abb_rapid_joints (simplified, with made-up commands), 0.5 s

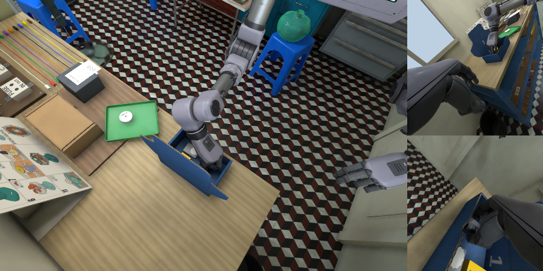R joints 15 2 89 37 -87 -82, 516 -186 837, 20 -3 -98, 15 99 0, 29, tips 15 24 124, 22 68 125, 5 68 125, -12 43 56, -28 40 51. L joints -6 19 131 50 -78 -30, 419 201 973, 16 -19 -97, -62 74 -25, 45, tips 15 -17 124, 23 -77 125, 5 -77 125, -11 -40 66, -27 -38 59. Torso joints 520. Base. Camera 750 -130 1506, -42 -15 -89, -45 89 6
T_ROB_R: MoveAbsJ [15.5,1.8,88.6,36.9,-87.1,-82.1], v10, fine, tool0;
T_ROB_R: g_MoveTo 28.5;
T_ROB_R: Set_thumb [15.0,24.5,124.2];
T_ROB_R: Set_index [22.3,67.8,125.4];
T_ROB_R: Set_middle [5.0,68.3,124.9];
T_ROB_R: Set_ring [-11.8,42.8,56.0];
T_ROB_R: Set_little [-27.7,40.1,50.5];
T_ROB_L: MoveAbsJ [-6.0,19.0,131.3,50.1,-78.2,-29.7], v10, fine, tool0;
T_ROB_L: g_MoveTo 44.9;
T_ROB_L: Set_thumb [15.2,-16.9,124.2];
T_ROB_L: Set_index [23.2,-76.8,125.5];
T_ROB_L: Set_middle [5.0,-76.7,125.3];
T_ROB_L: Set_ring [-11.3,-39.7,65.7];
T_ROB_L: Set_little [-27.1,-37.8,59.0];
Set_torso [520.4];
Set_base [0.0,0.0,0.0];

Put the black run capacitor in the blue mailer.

T_ROB_R: MoveAbsJ [15.4,1.8,86.2,36.9,-84.9,-83.7], v30, fine, tool0;
T_ROB_R: g_MoveTo 13.6;
T_ROB_R: Set_thumb [15.9,38.0,121.5];
T_ROB_R: Set_index [21.4,60.0,123.6];
T_ROB_R: Set_middle [5.0,62.7,123.0];
T_ROB_R: Set_ring [-11.7,42.8,56.1];
T_ROB_R: Set_little [-27.4,39.7,50.9];
T_ROB_L: g_MoveTo 45.0;
T_ROB_L: Set_thumb [15.4,-17.0,124.6];
T_ROB_L: Set_index [23.0,-77.6,125.7];
T_ROB_L: Set_middle [5.0,-77.3,125.8];
T_ROB_L: Set_ring [-11.6,-40.4,65.0];
T_ROB_L: Set_little [-27.4,-37.9,58.7];
